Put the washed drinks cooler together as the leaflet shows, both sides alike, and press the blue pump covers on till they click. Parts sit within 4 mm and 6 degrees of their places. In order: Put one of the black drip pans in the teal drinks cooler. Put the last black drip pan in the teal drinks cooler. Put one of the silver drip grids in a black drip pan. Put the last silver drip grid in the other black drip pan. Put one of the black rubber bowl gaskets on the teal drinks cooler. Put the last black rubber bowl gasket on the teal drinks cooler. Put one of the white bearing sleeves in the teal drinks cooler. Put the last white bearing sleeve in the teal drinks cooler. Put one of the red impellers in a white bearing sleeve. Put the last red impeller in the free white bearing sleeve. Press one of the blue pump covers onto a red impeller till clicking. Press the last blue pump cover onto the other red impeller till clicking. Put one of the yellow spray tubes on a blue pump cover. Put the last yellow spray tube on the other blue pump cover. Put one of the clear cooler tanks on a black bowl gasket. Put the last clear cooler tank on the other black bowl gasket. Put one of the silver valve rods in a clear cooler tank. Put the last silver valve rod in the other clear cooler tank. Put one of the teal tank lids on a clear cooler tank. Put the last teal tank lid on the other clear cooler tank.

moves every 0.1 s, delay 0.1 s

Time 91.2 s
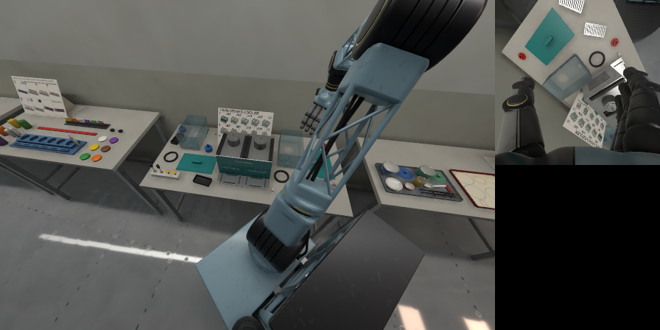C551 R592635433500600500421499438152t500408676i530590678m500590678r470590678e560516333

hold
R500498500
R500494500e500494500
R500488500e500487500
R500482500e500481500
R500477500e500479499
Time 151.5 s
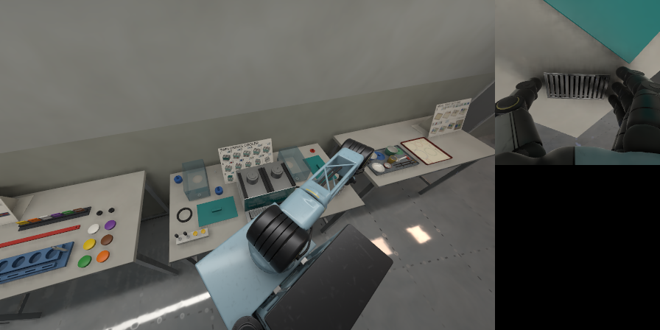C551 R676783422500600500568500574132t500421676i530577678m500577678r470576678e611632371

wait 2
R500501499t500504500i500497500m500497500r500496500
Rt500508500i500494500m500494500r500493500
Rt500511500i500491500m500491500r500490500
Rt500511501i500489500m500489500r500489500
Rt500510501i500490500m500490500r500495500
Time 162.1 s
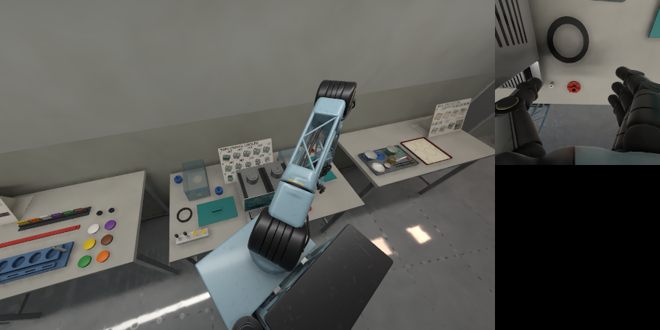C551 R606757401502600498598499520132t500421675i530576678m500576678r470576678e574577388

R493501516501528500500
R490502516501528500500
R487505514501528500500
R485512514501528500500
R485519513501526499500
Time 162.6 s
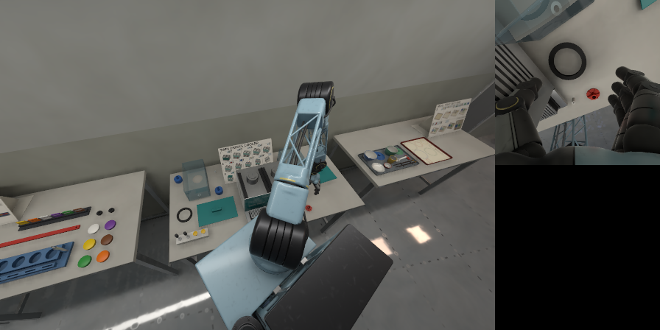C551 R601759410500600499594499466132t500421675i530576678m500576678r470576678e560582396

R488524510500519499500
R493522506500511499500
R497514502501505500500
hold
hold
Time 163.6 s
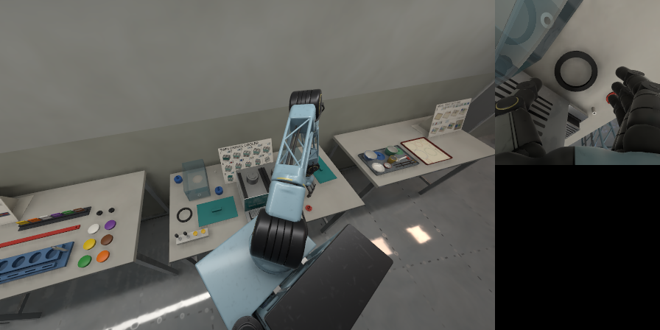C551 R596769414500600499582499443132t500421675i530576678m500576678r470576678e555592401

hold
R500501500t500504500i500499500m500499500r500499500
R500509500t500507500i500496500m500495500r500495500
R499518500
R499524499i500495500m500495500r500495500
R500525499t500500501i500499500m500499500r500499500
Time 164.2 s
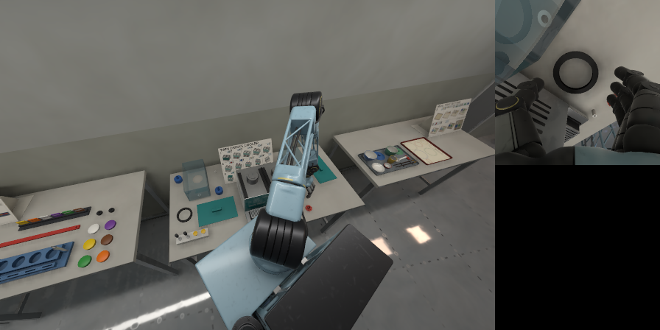C551 R596773414500600499582499443123t500427675i530573678m500573678r470573678e557595401

R501521499t500508502i500495501m500495501r500495501
R499516500t500499500i500498500m500498500r500498500
R499509500t500501500
Rt500508500i500495500m500495500r500495500
R500502500500500499500t500499500i500501500m500501500r500501500
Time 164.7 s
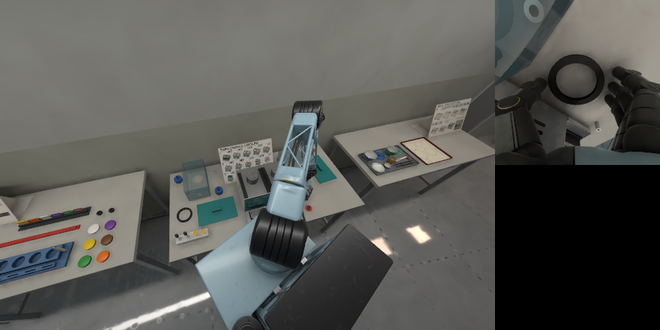C551 R596782413500600499582500443117t500429676i530569678m500569678r470569678e561603402

Ri500501500
R501502499
Rt500500499i500499500m500499500r500499500
Rt500505500i500495500m500495500r500495500
R499501500t500508500i500492500m500491500r500492500
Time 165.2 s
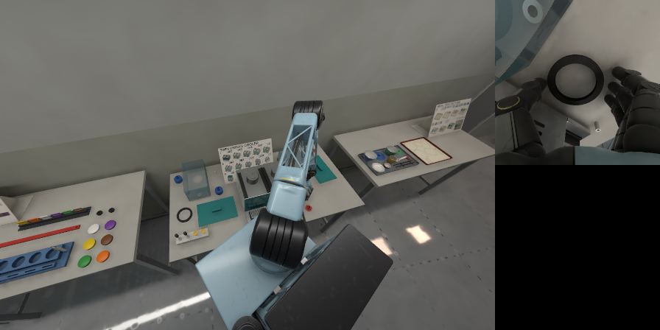C551 R596783413501600499582499443117t500429676i530569678m500569678r470568678e561603402

R499500500t500512500i500489500m500489500r500489500
Rt500511500i500488500m500488500r500488500
Ri500488500m500488500r500488500
Rt500496500i500501500m500499500r500501500
Rt500499501m500498500r500503500
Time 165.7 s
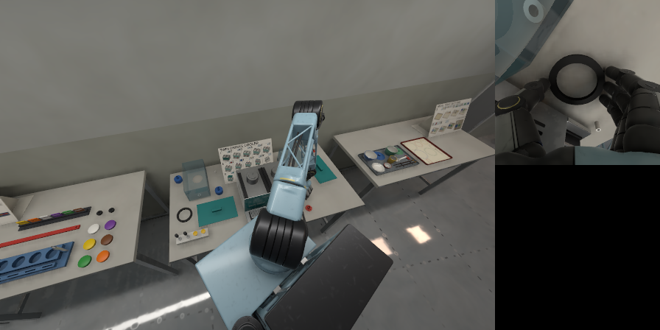C551 R596782413501600499582499443099t500437676i530556678m500559678r470556678e560603402

Rr500505500
Rt500506500i500497500m500494500r500497500
Ri500495500r500495500
hold
R501500500m500494500
R501498500m500493500
R500492500i500499500r500499500
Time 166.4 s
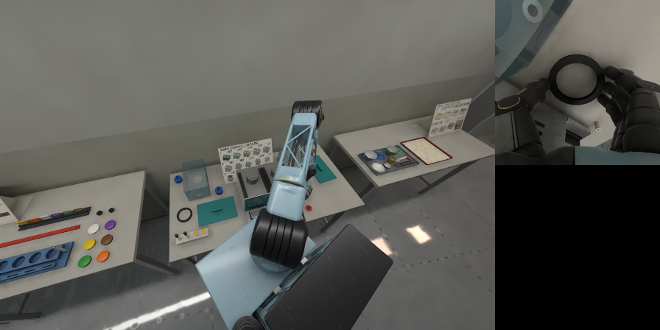C551 R596782413501600499582499443099t500436676i530554678m500559678r470553678e560603402

R500485500
R500483500
R500485499
R500491500
hold
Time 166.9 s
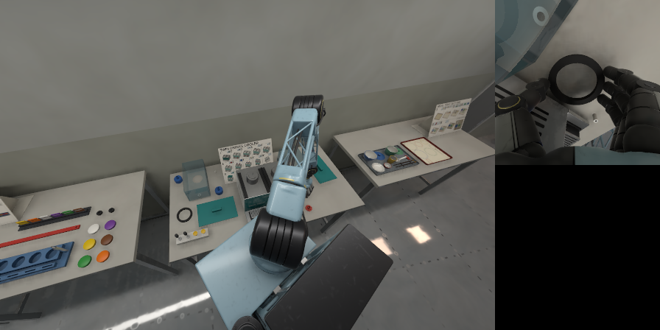C551 R596775413501600500582499443099t500436676i530554678m500559678r470553678e559597401

hold
hold
R498483500500502500500
R497464501500505500500
R496448503500507500500
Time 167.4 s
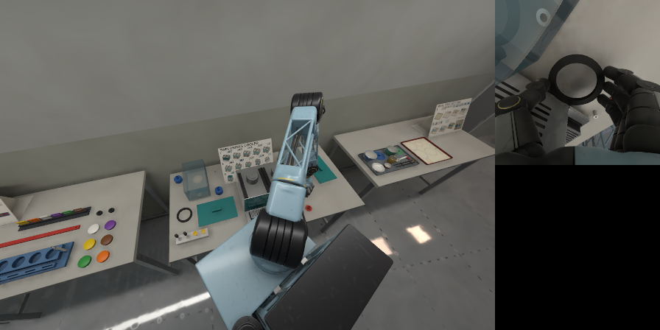C551 R595770413501600500581499442099t500436676i530554678m500559678r470553678e557594401

R494440504500508500500
R493436507500509500500
R491436508499510500500
R484439510499510500500
R476442511499511500500
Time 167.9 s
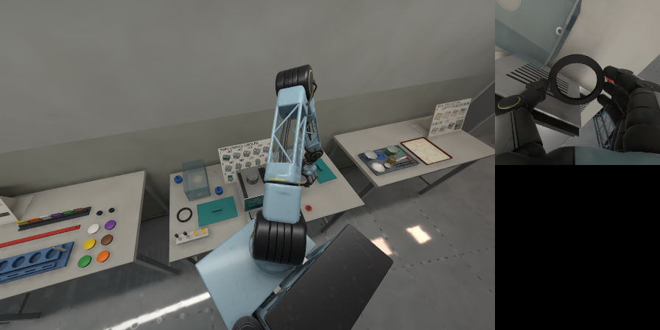C551 R591735417501600500569499428099t500436676i530554678m500559678r470553678e534566395

R465448509499511501500
R455455508499511501500e441473484
R447465506499511500500e439478483
R441474504499511500500
R440486502499510500500
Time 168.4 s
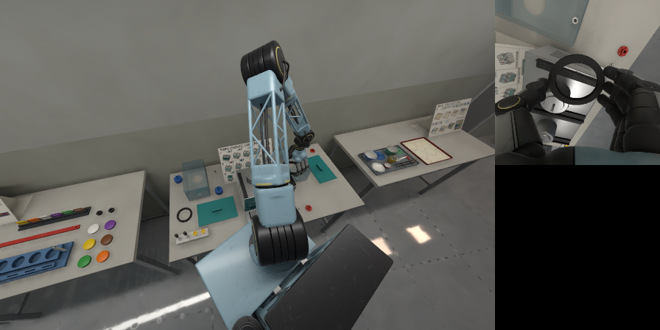C551 R569713421501600500554499416099t500436676i530554678m500559678r470553678e511552388

R444499501499509500500
R461515501499506500500
R480523501
R495517500500501501500
R499506500
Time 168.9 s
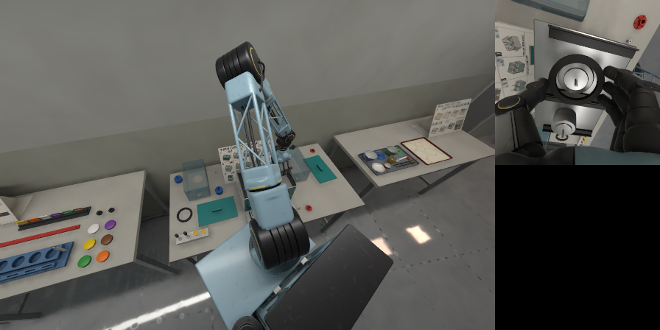C551 R549717421501600499544498410099t500436676i530554678m500558678r470553678e492552384

hold
hold
hold
hold
R501499499
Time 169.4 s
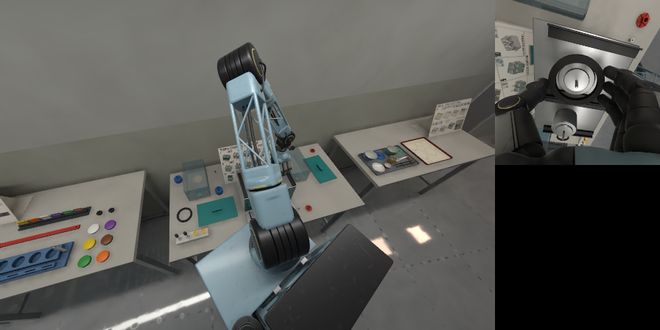C551 R548718422500600499543499410099t500436676i530554678m500558678r470553678e493553385

hold
hold
R500505500500500499500
R500509500
R499511501500500499500
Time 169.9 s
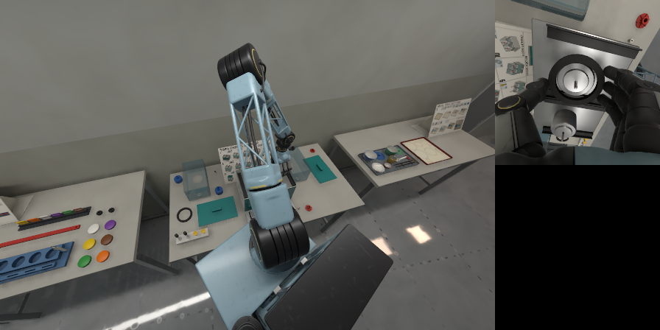C551 R548719421501600499543499410099t500436676i530554678m500558678r470553678e493554386

R500510501
R500510500
R500510500
R500511500
R499511500
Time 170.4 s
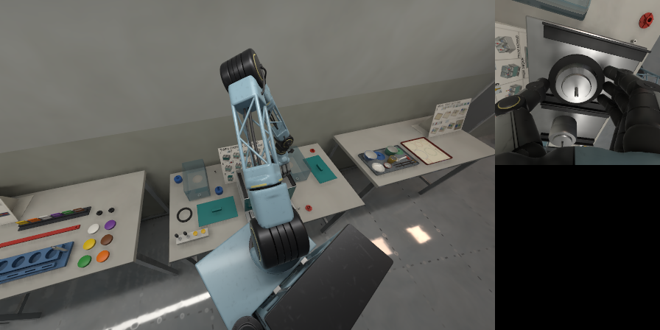C551 R549726422502600499543498410099t500436676i530554678m500558678r470553678e495558389

R499510500
R500510499
R500510499
R500510500
R500506500
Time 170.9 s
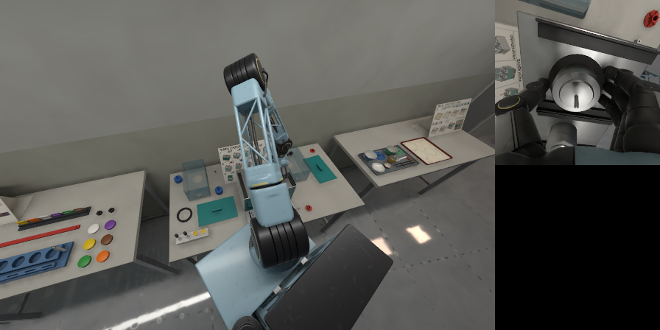C551 R548731422502600499543498410099t500436676i530554678m500558678r470553678e496561391

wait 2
Rt500503500m500495500
Rt500501500m500498500
Rt500499500m500501500
Ri500501500r500501500
Rt500499500i500502500m500501500r500502500
Rt500499500m500501500
Rt500496500i500504500m500503500r500504500
Rt500494500i500509500m500507500r500509500
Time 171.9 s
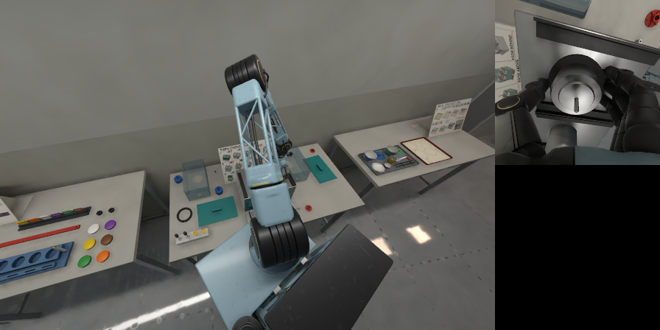C551 R548732422502600499543498410102t500435676i530555678m500560678r470554678e497562392

Rt500493500i500512500m500509500r500513500
Rt500493500i500512500m500509500r500513500
Rt500496500i500508500m500505500r500509500
Rt500499500
hold
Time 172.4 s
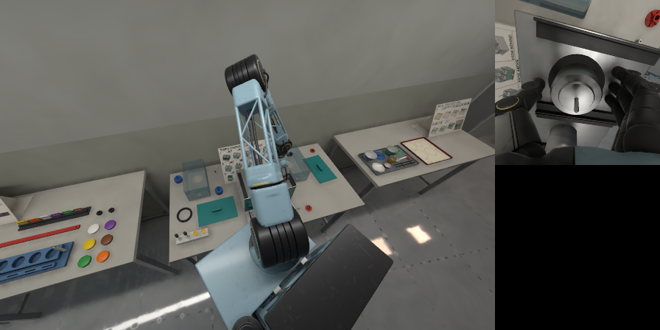C551 R548732422502600499543498410120t500427676i530570678m500570678r470570678e497562392

hold
R500497500
R499484499
R494471497500498500500
R477467489500491500500
R460471481500484500500
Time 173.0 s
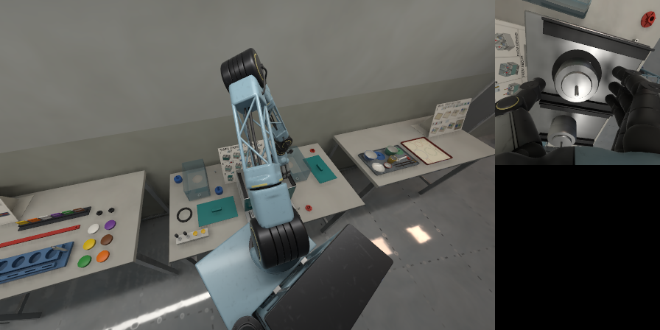C551 R546724421502600500546499411120t500428676i530570678m500570678r470570678e495557389

R449483475499479500500
R445494472499478500500
R443501472499477500500
R443503473500477500500
R442505473500477500500
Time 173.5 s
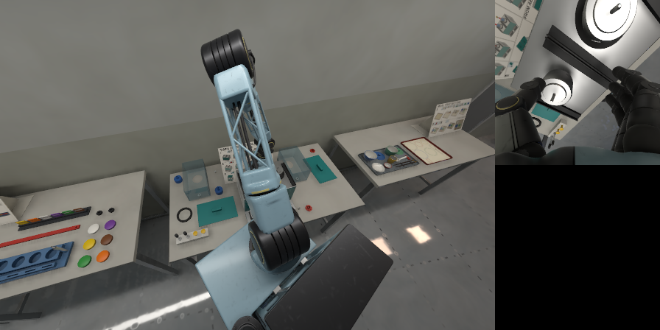C551 R518718407502600500577498436120t500428676i530570678m500570678r470570678e485543374

R442506473499478500500
R442508474499477501500
R442510475500476501500
R443512478500476501500
R441514480499476500500
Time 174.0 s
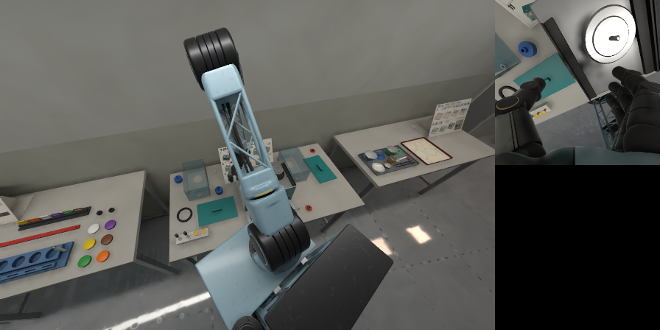C551 R486722393502600501597498476120t500428676i530570678m500570678r470570678e476540367

R440516483499475500500
R440518484500474501500
R443519486500474501500
R443520487500474501500
R441522486500474501500
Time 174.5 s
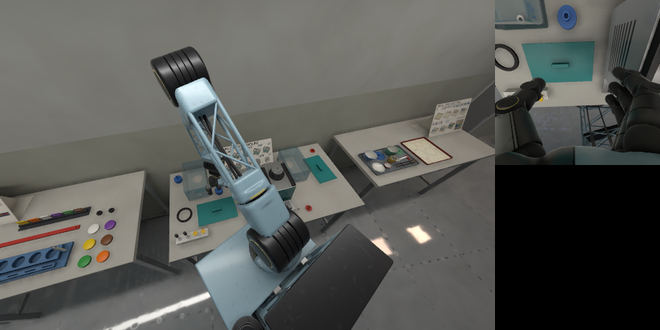C551 R454732384502600501597498524120t500428676i530570678m500570678r470570678e455548361

R442523486500474501500
R443523486500474501500
R443523485500474501500
R442522485500474500500
R443522485501474500500
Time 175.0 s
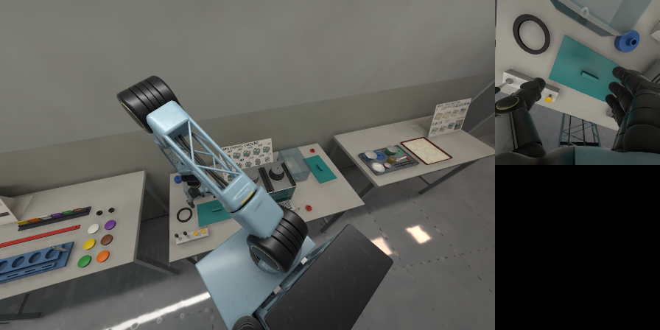C551 R423745376501600501574499568120t500428676i530570678m500570678r470570678e434561352

R443522485501474501500
R444524487500475501500
R448529491500477501500
R454535492500480501500
R469534495500486501500
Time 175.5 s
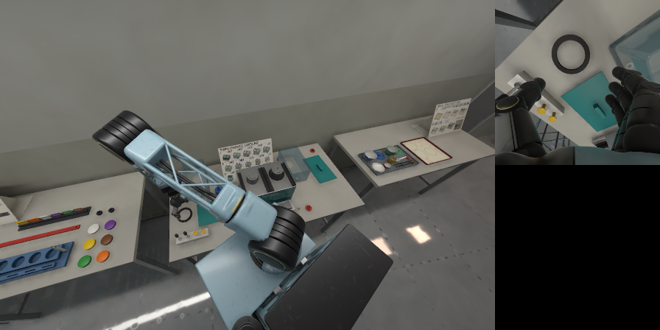C551 R393759370501600501535499594120t500428676i530570678m500570678r470570678e415578338

R483528499500492501500
R494516501
hold
hold
hold
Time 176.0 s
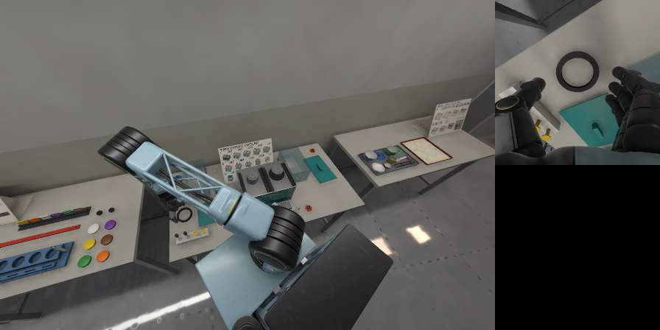C551 R386769369500600501525499597120t500428676i530570678m500570678r470570678e410590337

R501500501
hold
hold
R501500501
hold
hold
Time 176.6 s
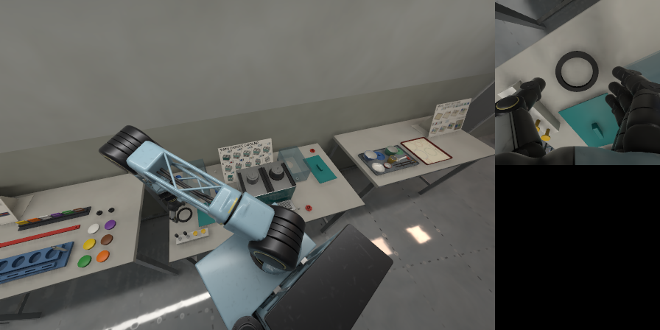C551 R387769370500600501525499597120t500428676i530570678m500570678r470570678e411590338

hold
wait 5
R500510500t500501500i500499500m500499500r500499500
R500520500
R500526499
R500524500
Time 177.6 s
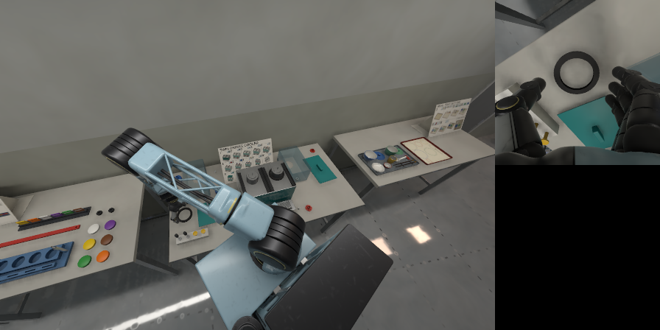C551 R387773369500600501525499597118t500428676i530570678m500570678r470570678e410594339

R501520500
R501515500
R500508501
hold
hold
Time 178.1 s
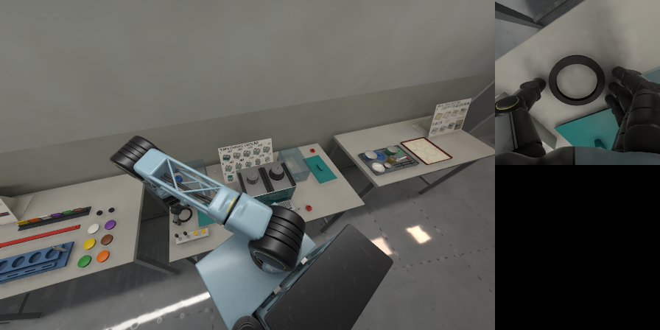C551 R387782369500600501525499597118t500428676i530569678m500570678r470570678e409603341

Rt500501500i500499500m500498500r500498500
Rt500505500i500495500m500494500r500494500
R501501500t500509500i500492500m500491500r500491500
Rt500512500i500489500m500489500r500488500
Rt500511500i500488500m500489500r500488500
Ri500488500m500488500r500487500
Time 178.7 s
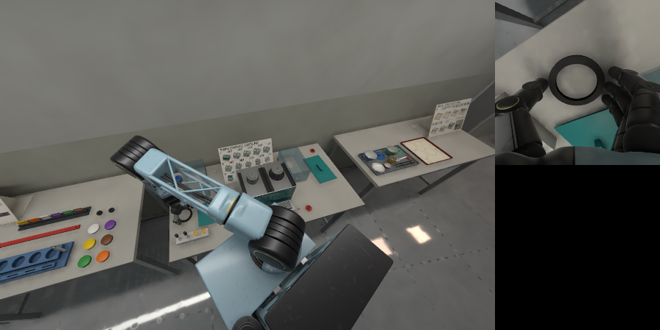C551 R387782369500600501525499597102t500435675i530561678m500560678r470561678e409602341

Rt500495500i500495500m500499500r500494500
Ri500495500r500494500
Rt500501500i500499500m500498500r500500501
Rt500506501i500498500m500497500r500498501
R500501499t500508500i500497500m500495500r500496500
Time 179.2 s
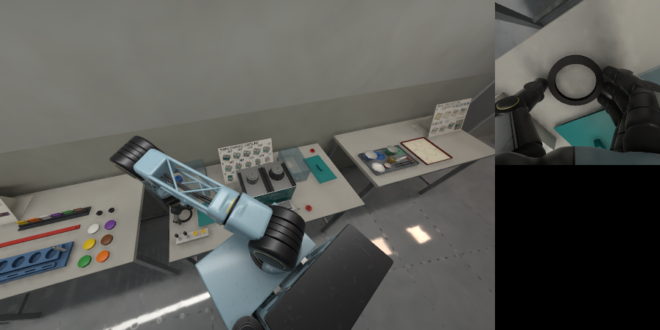C551 R387782370500600501525499597102t500433675i530553678m500558678r470553678e409602341

Rt500507500i500496500m500494500
Rt500506500r500495500
Rm500493500
R501501500
hold
R500501499
R501501499
hold
R501500500
R501497500
R500490500
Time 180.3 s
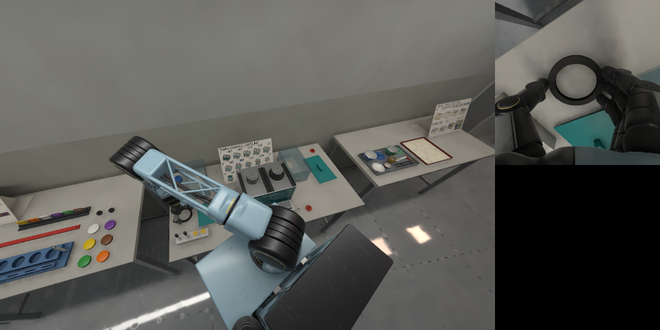C551 R387782370500600501525499597099t500436675i530551678m500558678r470551678e409602340

R500484500500500500500
R500483500
R500486500
hold
R500498500
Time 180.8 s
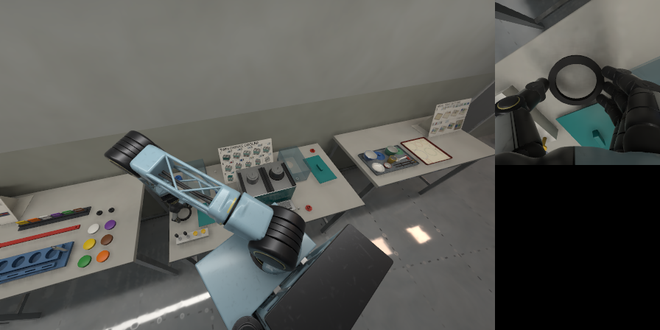C551 R387775370500600501525499597099t500436675i530551678m500558678r470551678e409596339

hold
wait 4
R499499499
hold
hold
hold
